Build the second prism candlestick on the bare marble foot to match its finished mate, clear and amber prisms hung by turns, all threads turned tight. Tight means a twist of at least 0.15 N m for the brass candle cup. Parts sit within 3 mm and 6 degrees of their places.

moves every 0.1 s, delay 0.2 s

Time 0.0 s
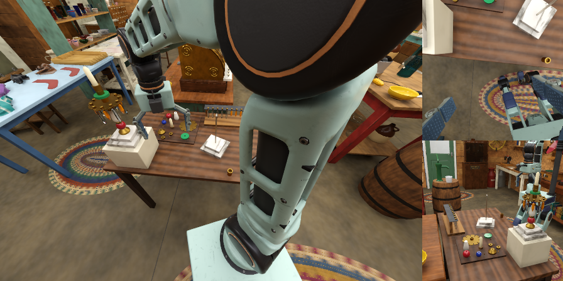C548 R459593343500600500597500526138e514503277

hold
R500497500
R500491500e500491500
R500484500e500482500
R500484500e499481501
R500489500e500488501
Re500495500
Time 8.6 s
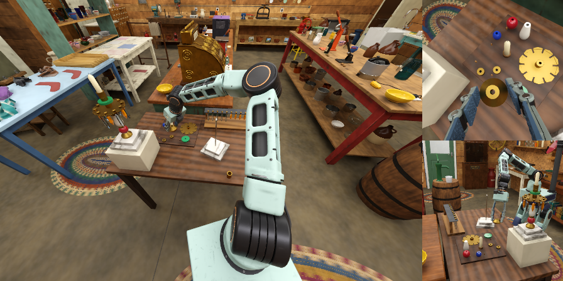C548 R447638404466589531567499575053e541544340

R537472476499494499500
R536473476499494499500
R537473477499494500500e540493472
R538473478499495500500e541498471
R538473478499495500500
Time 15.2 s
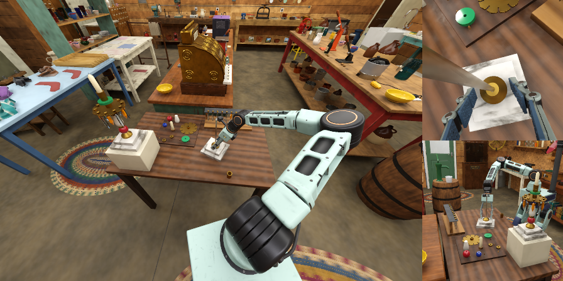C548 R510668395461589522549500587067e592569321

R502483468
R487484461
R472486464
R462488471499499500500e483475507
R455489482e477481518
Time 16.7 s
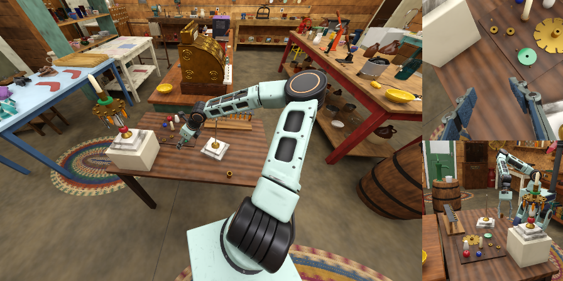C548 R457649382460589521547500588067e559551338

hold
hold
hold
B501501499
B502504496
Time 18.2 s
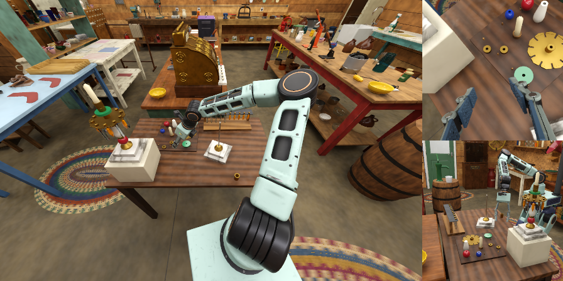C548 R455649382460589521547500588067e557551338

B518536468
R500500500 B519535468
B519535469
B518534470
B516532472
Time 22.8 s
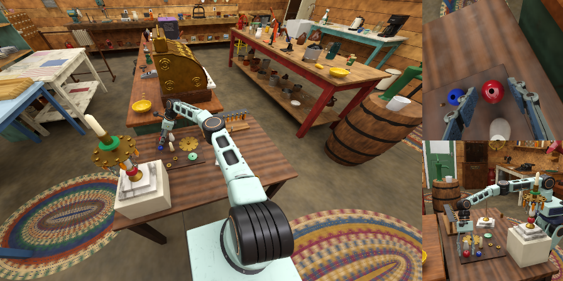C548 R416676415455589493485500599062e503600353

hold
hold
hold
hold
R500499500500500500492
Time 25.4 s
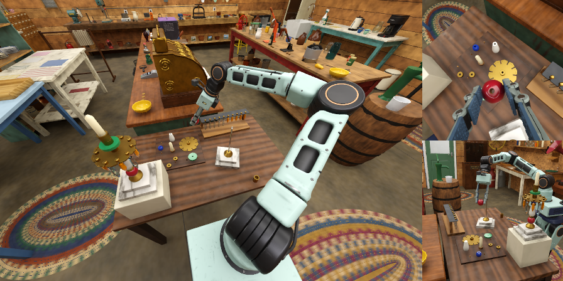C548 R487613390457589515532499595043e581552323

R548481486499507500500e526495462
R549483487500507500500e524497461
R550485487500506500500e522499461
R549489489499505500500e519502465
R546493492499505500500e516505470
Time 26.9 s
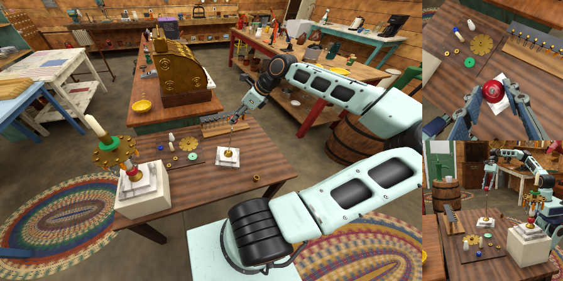C548 R527607380461589523549499587043e601552290

R499509501
R498507501
R499506501
R500505500
hold
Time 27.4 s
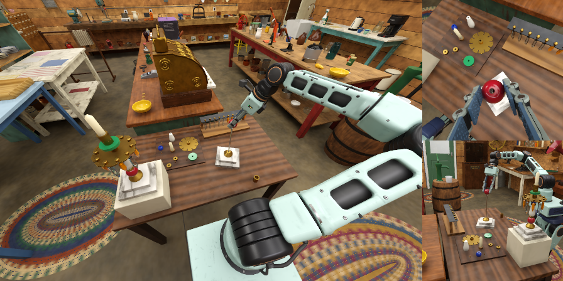C548 R526612380461589523549499587043e602553291

hold
R500500500
hold
R500501500
R500508500
R500518500e504510502
R500531500
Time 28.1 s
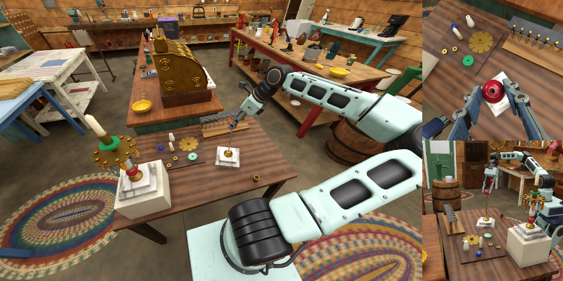C548 R526614380461589523549499587043e602554291

R500541500
R500546500
R500547500e506520506
R501547500
R501547500
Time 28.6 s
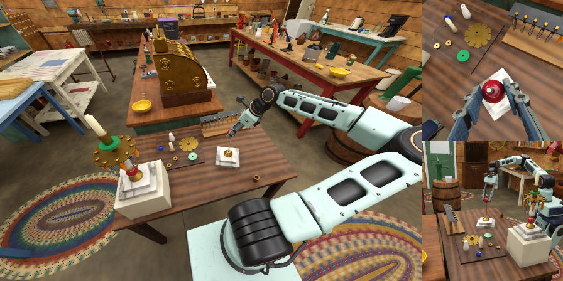C548 R526637380460589522549500587043e605563294

R501544500e502519508
R501540500e502520508
R501529500
R501518500
R501509500
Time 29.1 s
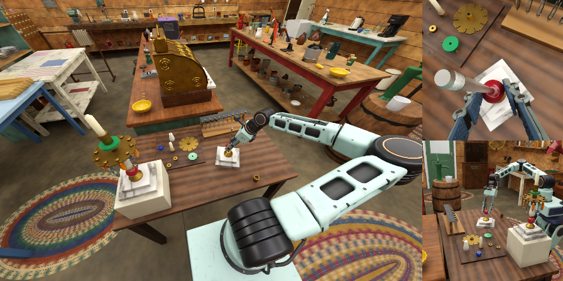C548 R526658380460589522549500587043e606573298

R500503500500500500514
hold
R501500500
hold
R501499499
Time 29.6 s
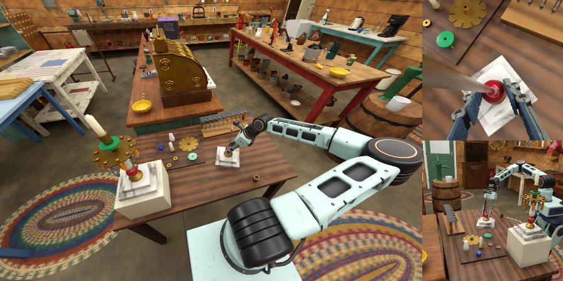C548 R526662380460589523549499587055e606574298

R506496496
R512491492
R517486486500501500500
R516483480500502500500e507491470
R502484473500503500500e504488473
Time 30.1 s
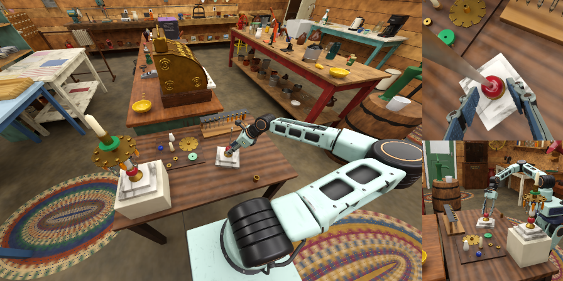C548 R530659377461589523549499587057e608571292

R485487469499503500500
R469492472499504500500
R458496476500505500489e489475511
R452499481500505501500
R450501487499505501500
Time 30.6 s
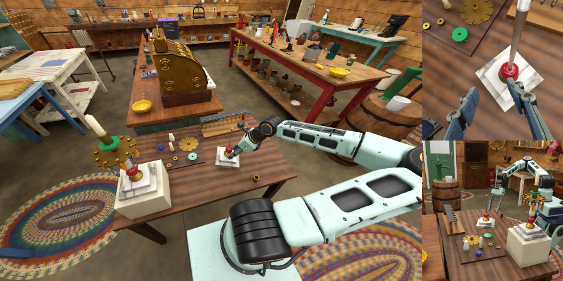C548 R521652362463589526556499583057e606560286

R448503493499505500500e475484547
R448504497500506500500e473495551
R449505500500506501500e472501552
R449505504499506501500e467508554
R449506508499506501500e463513553
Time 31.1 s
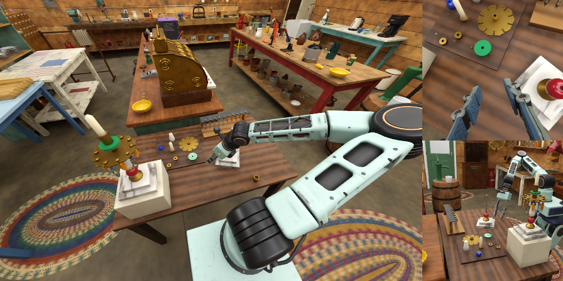C548 R496653358466589529563499577046e591553311

R451507510500506501500e459515549
R452508513501506501500e456517545
R453509516500506500500e454517540
R454511519500506500500
R456513521500505501500
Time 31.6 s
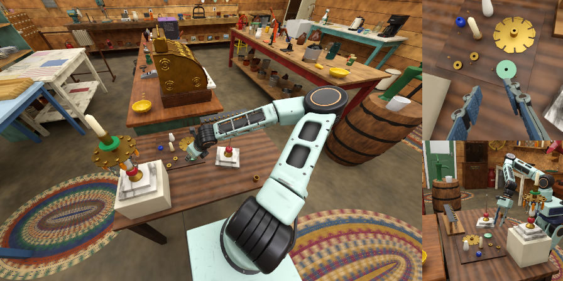C548 R468658363468589532572500570046e567561338

R460516522500504501500
R466518521501504500500
R478517515501503500500e477520513
R489515508e490516507
R498508504
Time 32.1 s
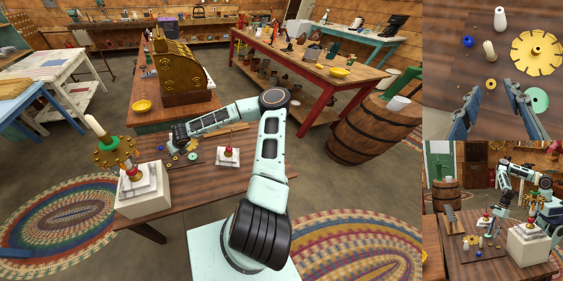C548 R446666375472589535578500563046e546571350

hold
hold
hold
R500505500
R500511499500501501500
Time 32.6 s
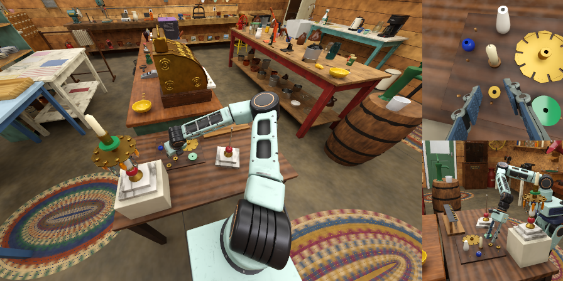C548 R444669376472589535578500563046e545573351

R499515499
R500516499
R500513500
R500509500
R501505500
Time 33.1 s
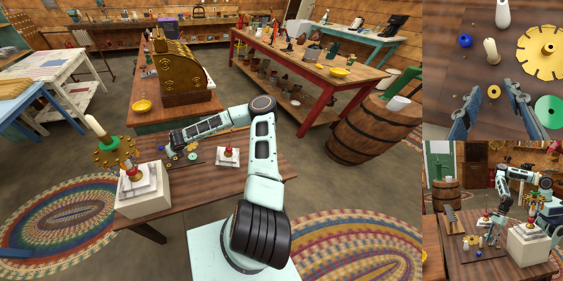C548 R444676376471589535578501562046e544578352

R501502500
hold
R500500500500500500474
hold
hold
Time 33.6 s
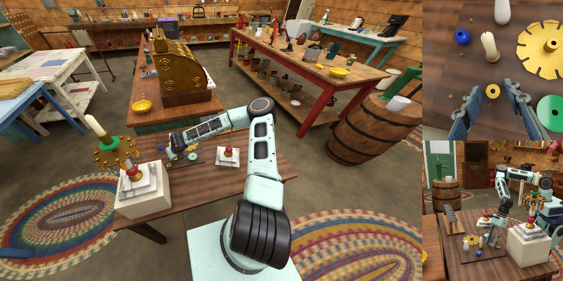C548 R444678376471589536578501562046e544578352

hold
hold
hold
R500499500500500500491
R500493500
R501484500
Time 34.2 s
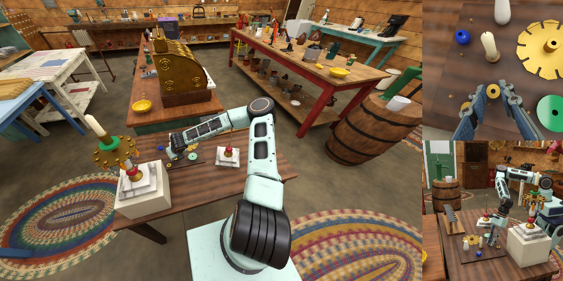C548 R444678376471589536579501562027e544578352

R505476500e508484495
R511470500500499500500e515481492
R520465500500497500500e525474486
R528463500500497500500e531472481
R533463500500497500500e536472476
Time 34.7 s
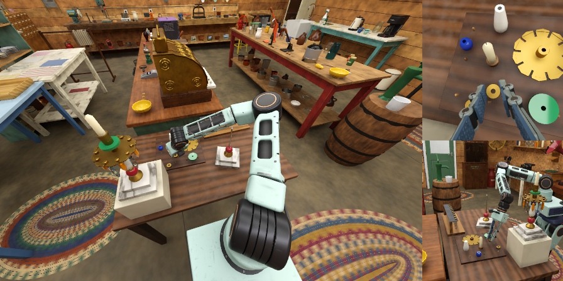C548 R448666376471589535578500563027e551569348

R535464500500496500500e537473472
R536465500500496500500e538476469
R537466500500496499500e538480467
R538466501499496499500e536486466
R538467501499496500500e535491465
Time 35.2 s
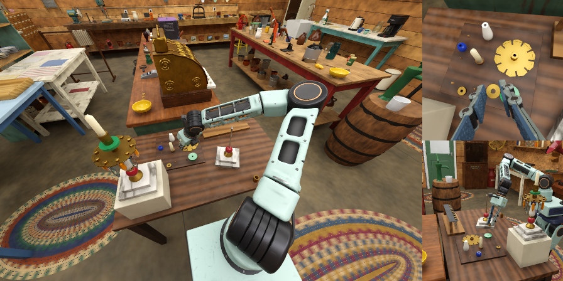C548 R467646375469589534573500568027e572555332

R538468501500496500500e534495464
R539468501500496500500e532500465
R540468501500496500500e530504466
R540469502500496500500e527507468
R540471502499496500500e523509471
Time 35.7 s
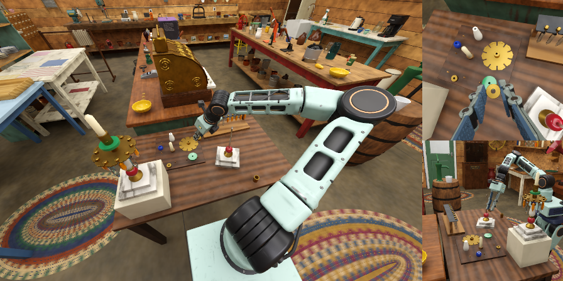C548 R490626376466589531567500574027e591553312

R540472503499497500500e520510473
R542472503500497500500e517510475
R543474503500497500500e515510477
R542478505500497500500e512510481
R539484507500497499500e509509486
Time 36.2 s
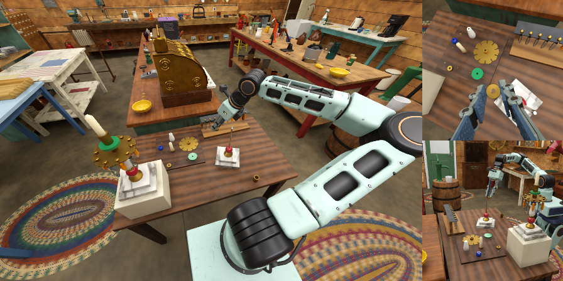C548 R513610377464589529562500578027e602558297

R529493507e506508492
R518501506
R508503504500500500500
R502501502
hold
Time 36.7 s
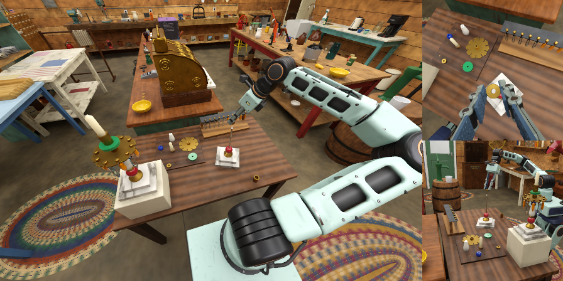C548 R526606379463589527560500580027e605562292

hold
R501506499
R502511498
R502512499
R500511500
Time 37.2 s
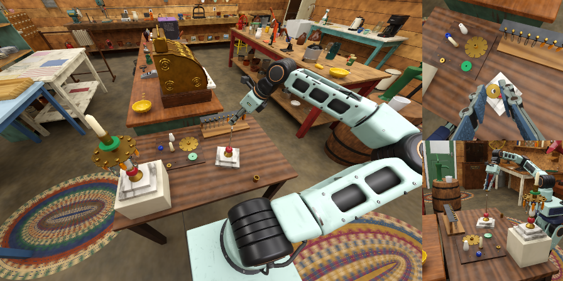C548 R527609379463589528560500580027e606563292

R499509501
R498507502
R499506501
R500505500
R501503500
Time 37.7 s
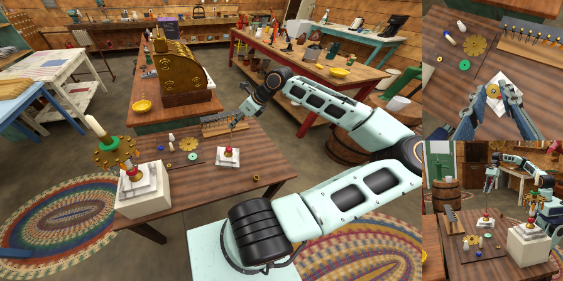C548 R526614380463589527560500580027e606565292

hold
hold
hold
R500509500
R500520500e502510502
R500532500e504517502
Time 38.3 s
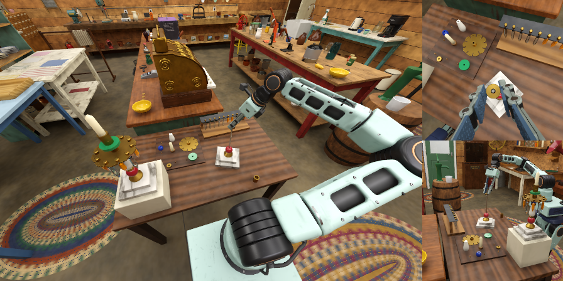C548 R527616380463589527560500580027e606566292

R501542500e504519501
R501548500e504520501
R501548500e504521501
R501546500500500499500e502520504
R501541500e502519503
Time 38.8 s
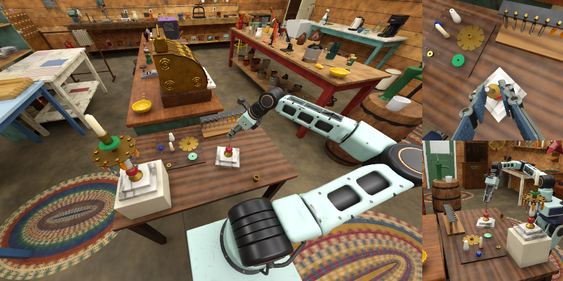C548 R526636380463589527560500580027e609577293

R501531500
R501519500
R501509500
R501503500500500500514
hold
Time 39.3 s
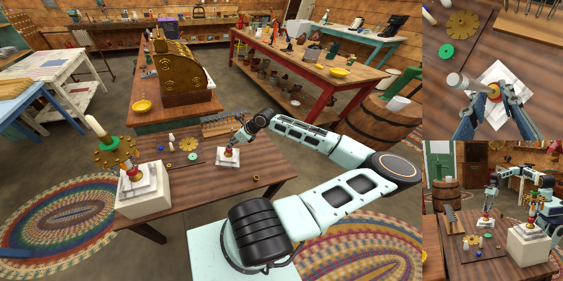C548 R526654380463589527560500580027e609583294

hold
hold
R500499499
R505495495
R511491491
